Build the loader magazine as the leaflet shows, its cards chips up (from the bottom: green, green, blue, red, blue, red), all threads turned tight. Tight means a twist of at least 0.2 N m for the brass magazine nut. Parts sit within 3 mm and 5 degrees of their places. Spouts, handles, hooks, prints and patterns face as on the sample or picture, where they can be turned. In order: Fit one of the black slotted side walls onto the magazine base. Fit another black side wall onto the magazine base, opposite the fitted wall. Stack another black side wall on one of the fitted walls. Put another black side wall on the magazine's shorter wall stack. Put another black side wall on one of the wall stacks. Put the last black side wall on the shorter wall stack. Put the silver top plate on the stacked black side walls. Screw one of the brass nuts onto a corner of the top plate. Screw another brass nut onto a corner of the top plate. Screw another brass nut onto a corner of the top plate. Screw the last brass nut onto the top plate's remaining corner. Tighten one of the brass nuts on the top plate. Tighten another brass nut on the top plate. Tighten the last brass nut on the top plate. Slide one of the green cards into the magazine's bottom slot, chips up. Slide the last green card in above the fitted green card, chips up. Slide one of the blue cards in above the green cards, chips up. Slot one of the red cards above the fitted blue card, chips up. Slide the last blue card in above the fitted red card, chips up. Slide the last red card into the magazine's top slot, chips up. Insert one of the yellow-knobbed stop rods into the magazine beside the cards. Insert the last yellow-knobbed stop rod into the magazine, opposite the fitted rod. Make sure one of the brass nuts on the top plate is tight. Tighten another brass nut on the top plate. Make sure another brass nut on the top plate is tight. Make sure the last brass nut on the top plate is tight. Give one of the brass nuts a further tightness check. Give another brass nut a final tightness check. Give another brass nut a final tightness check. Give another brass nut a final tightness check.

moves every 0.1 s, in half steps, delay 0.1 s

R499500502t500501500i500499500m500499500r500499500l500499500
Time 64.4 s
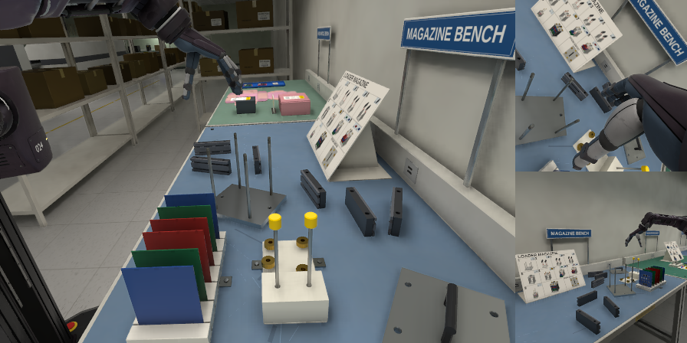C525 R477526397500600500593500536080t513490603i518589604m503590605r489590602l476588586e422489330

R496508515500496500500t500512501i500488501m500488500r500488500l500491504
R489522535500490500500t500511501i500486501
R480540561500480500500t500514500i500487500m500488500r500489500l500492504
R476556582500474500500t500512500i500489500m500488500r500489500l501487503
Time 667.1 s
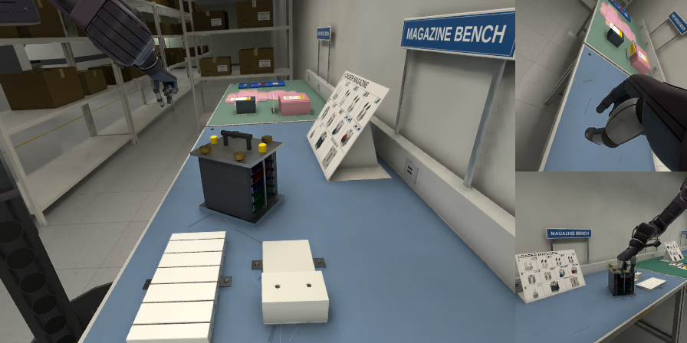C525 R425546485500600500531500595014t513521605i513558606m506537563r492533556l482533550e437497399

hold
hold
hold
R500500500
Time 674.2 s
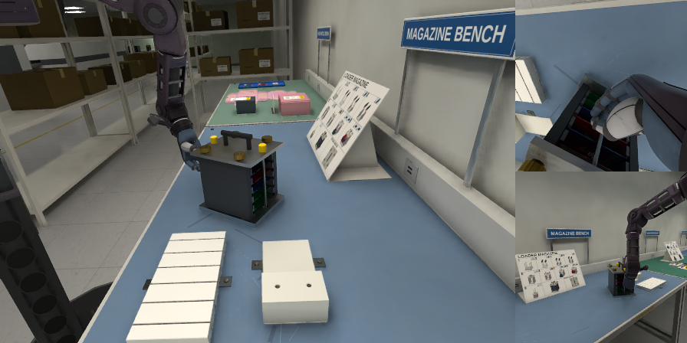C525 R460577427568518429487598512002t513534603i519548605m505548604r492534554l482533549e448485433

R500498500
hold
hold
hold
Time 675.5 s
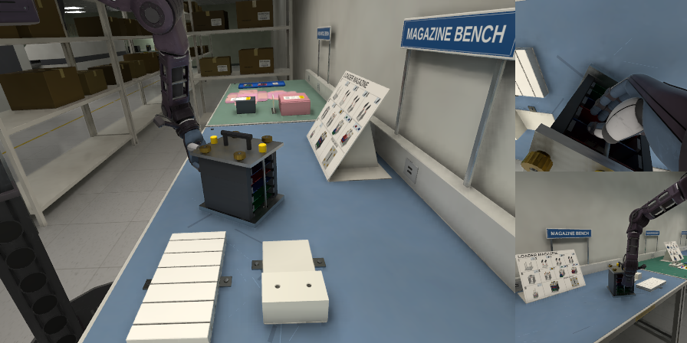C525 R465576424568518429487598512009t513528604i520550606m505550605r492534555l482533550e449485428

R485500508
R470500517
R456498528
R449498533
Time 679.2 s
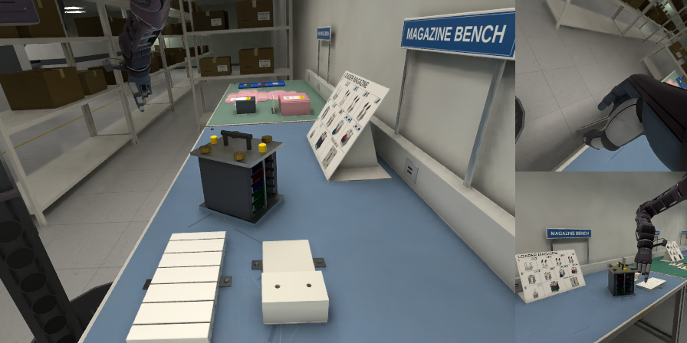C525 R407547477501600499453501588022t513515605i512564606m505536562r492534555l482533550e452475407

hold
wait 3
R497502503
hold
hold
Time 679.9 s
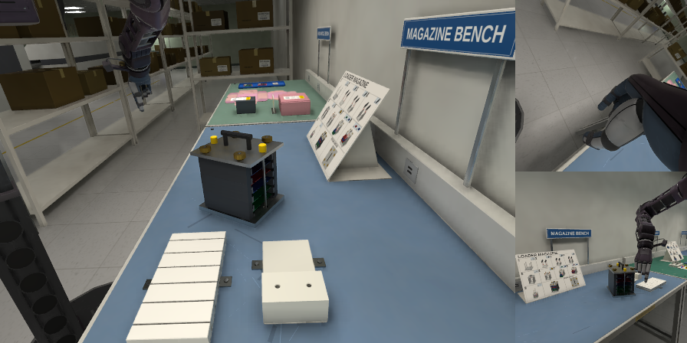C525 R407547477501600499453501588022t513515605i512564606m505536562r492534556l482533550e452475407

hold
B500499499
B503495492
B508488480
B514478464
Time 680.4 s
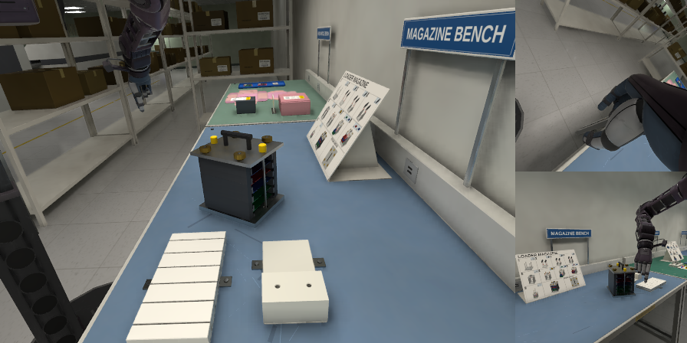C525 R408547476501600499455501589022t513515605i512564606m505536562r492534556l482533550e453475404

B519469450
B524461438
R505502497502500501500 B526456430
B527452425
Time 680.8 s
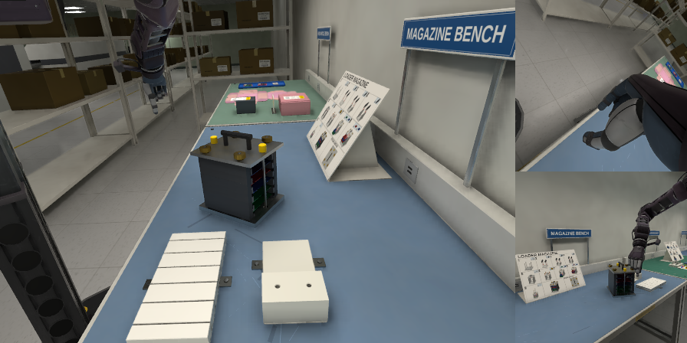C525 R428547462501600499468501595022t513515605i512564606m505536562r492534556l482533550e463475381

B528451422
B528451422
B526455428
B523460436
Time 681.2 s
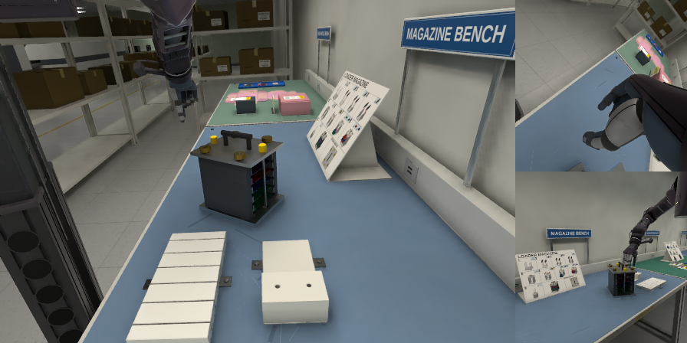C525 R454548434500600499490501599022t513515605i512564606m505536562r492534556l482533550e469475349

B520467446
B515475459
B511483473
B505493488
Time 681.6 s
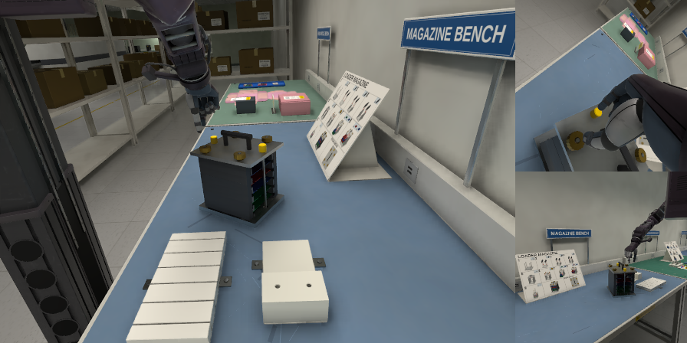C525 R466548414500600500504500600022t513515605i512564606m505536562r492534556l482533550e470476330

hold
hold
hold
hold
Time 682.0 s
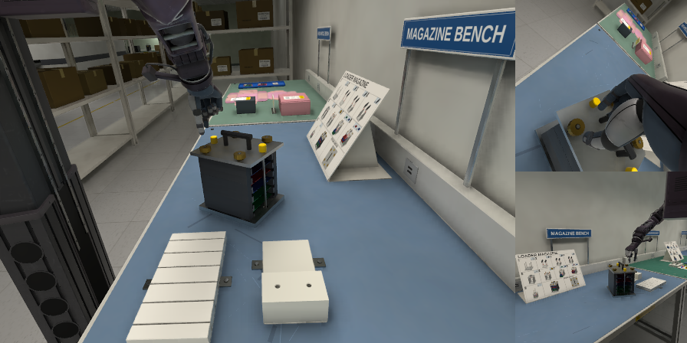C525 R467547413500600499505501600022t513515605i512564606m505536562r492534556l482533550e470476330

hold
hold
hold
hold
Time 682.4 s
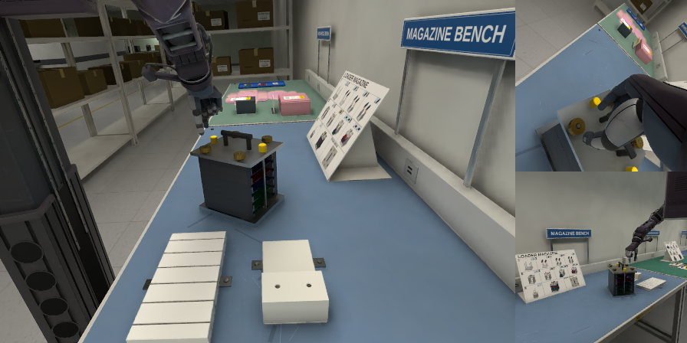C525 R467547412500600499505501600022t513515605i512564606m505536562r492534556l482533550e470475329

hold
hold
hold
R497514500
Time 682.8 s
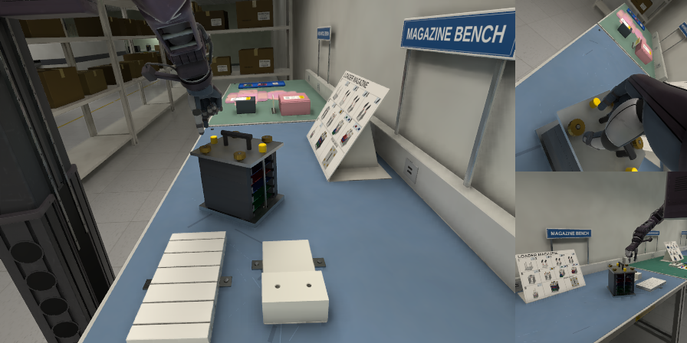C525 R467547413500600499505501600022t513515605i512564606m505536562r492534556l482533550e470476329

R494530500
R493546502
R496548502
R497546503
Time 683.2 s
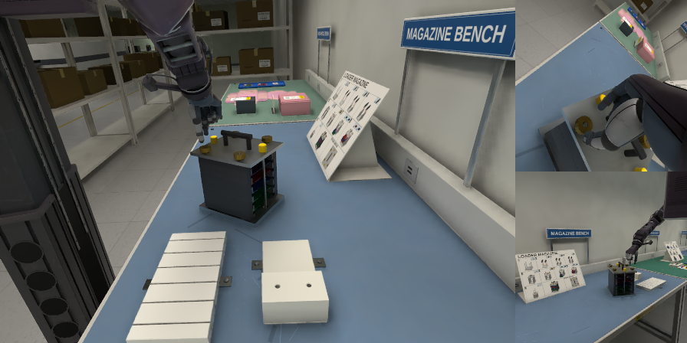C525 R466555412500600499505501600022t513515605i512564606m505536562r492534556l482533550e469480331

R499536502
R499522502
hold
hold
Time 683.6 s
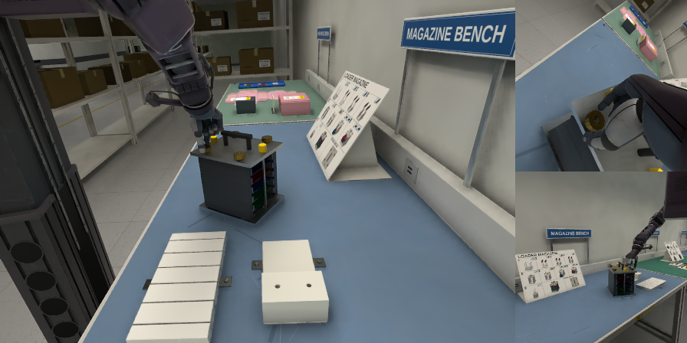C525 R466560412500600499505501600022t513515605i512564606m505536562r492534556l482533550e468482332

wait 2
Rt500505500i500494500
R500498500503500500500
Rt500505500i500494500
Rt500505500i500494500
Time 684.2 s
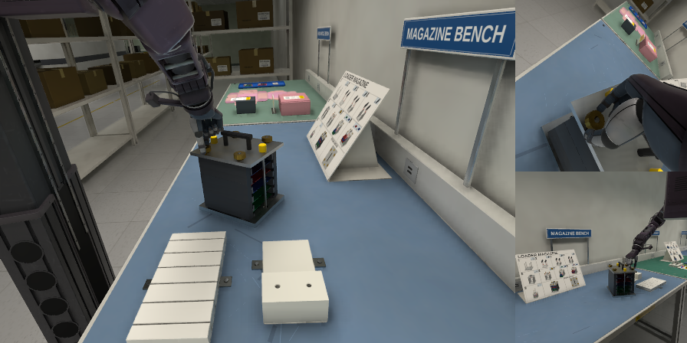C525 R466559412500600501505499600015t513520605i513559606m505536562r492534556l482533550e468482331

Rt500504500i500494500
R497500503500502500500t500500499i500497500
R499500502500510500500t501508498i502490497m500500499r500500499l500500499
R499500502500520500500t502516495i503483494m500500497r500500497l500500498
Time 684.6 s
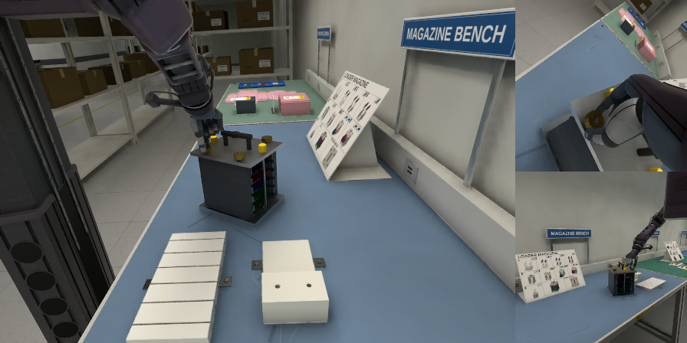C525 R466559412500600501507499600013t512521604i513556606m505536562r492534555l482533550e467483331

R499500502498526499500t502522493i503479492
R497500500498526499500m500500497l501500498
R497500500500518500500m500500497r500500498l501501498
Rt505521494r500500498
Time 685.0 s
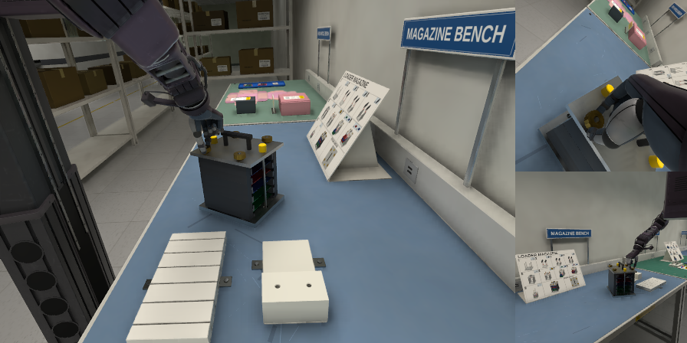C525 R466559412500600500522499597010t510522604i512555605m505537558r492534552l482533548e462487329

Rt506520494m500500497r500500498l500500498
hold
Rm500500497r500500498l500500498
Rt507530488i506471487r500500498
Rt508536482i508465481m500501498r500501498l500501498
R496498502500504500500t508537481i508464480
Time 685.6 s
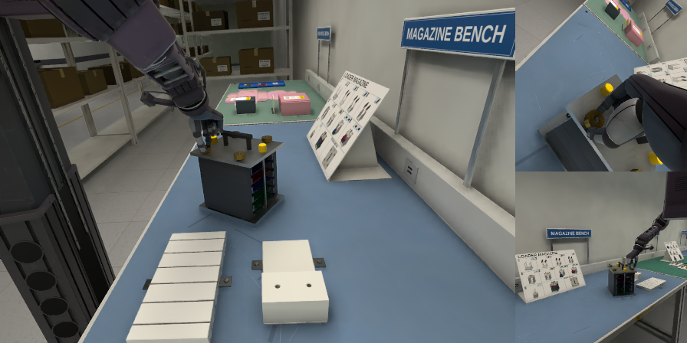C525 R467559412500600501523499597010t511523604i512555605m505537554r492534549l482534544e462487329

R496498502500508500500r500501499
R496498502500514500500l500501499
R497498503500516500500
R497498503500514500500t510536481r500501499
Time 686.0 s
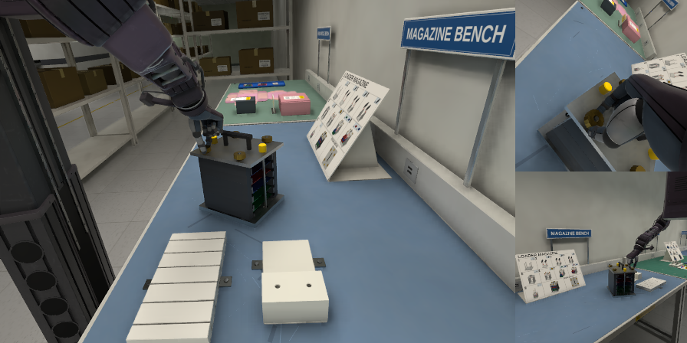C525 R467559412500600501530499595009t509524604i513555605m505538553r492535548l482535543e460488328

hold
hold
hold
R497500503500508500500
R497500503500514500500
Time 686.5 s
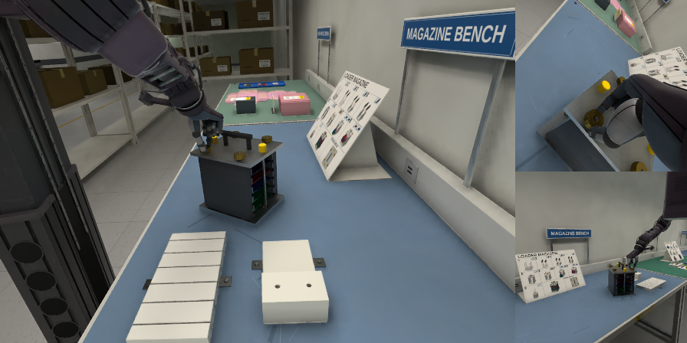C525 R467559412500600501533499594009t509524604i513555605m505538553r492536547l482535543e459489328

R497498503500520500500
R496498502500518500500
R497498503498514499500t513536481r499501500
hold
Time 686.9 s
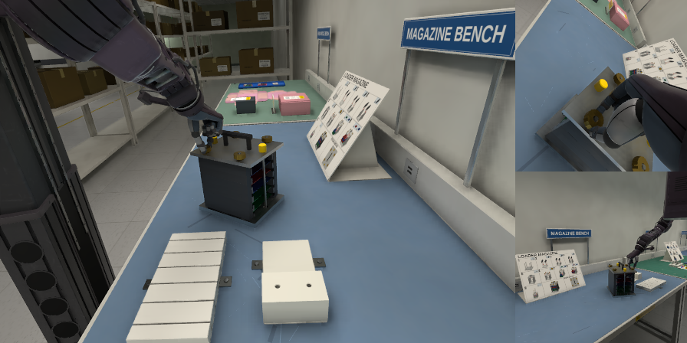C525 R467559412500600501543499590009t508525603i513555605m505538553r492536547l482535543e457492328

hold
hold
R496500502500504500500
R496500502500508500500t515536480
R496500502500512500500
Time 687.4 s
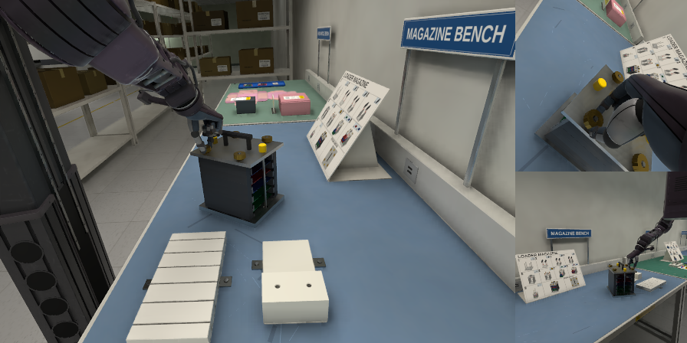C525 R467559412501600500545499589009t508524604i513555605m505538553r491536547l482535543e456492328

R497498503499514502500
hold
R489498507t513534482i508467482
Rt503524487i505476485
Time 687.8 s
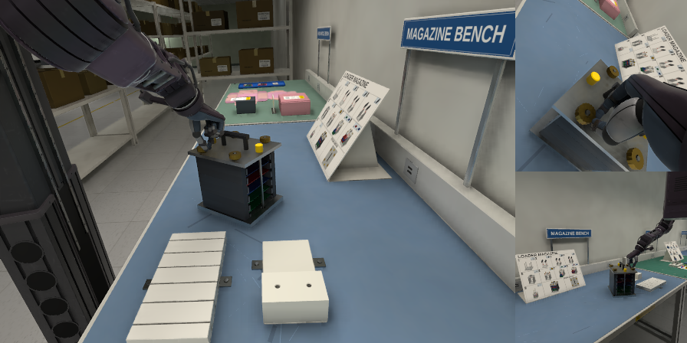C525 R468560411500600500551500586000t514536600i515542601m505538553r491536547l482535543e455493328

hold
Rt499496504i499504503m500499509r500497508l501498507
R491494508t501496505
R492488506t501498503i499501502
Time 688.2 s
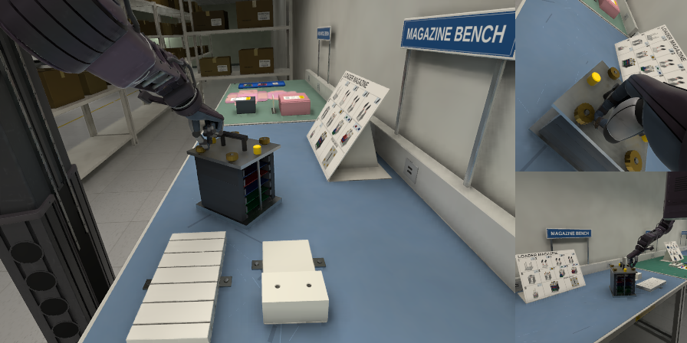C525 R467559412500600500552500586000t511536602i514545604m506536558r491534551l482534546e455493328

R492482504t502502501i500503500
R493478502t505513495i503486494m500500499r500501500
R496482502t506527486i506471484m500500497r500500498l500500498
Rt506530481i506468480
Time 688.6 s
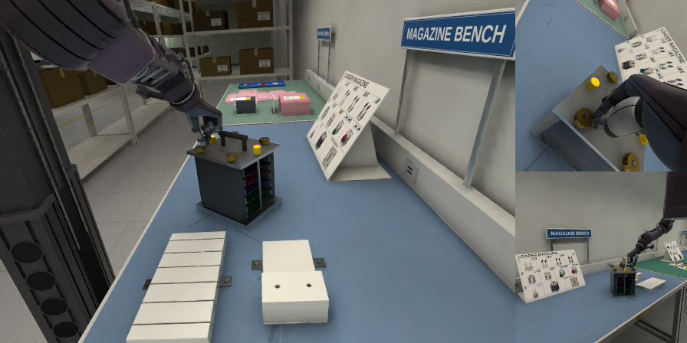C525 R466556412500600500551500586000t512538603i515545604m506536561r491534555l482533550e456492328

Rt507532479i506468478m500500497r500500498
Rt510525483i505478483m500500497r500500498l501500498
Rt509519487i503489491m500500498r500500498
Rt508518488m500500498r500500498l501500498
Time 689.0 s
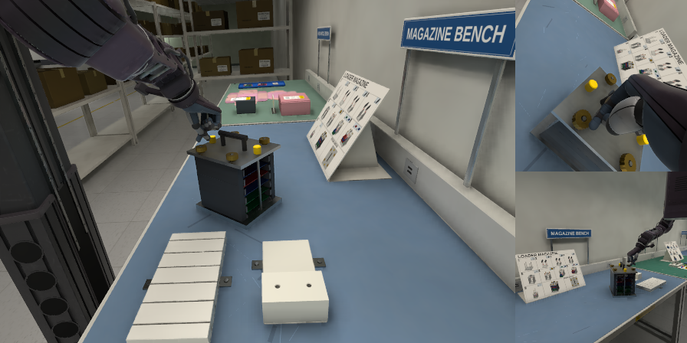C525 R466555412500600500551500586000t508549597i518526595m505538558r491534552l482533547e456492328

Rm500500498r500500498l500500498
Rt507516490i502491493m500500498r500500498
Rt503481508i497521511m500499500r500500499
Rt502483508i497518511m500496505r500500505l500500505
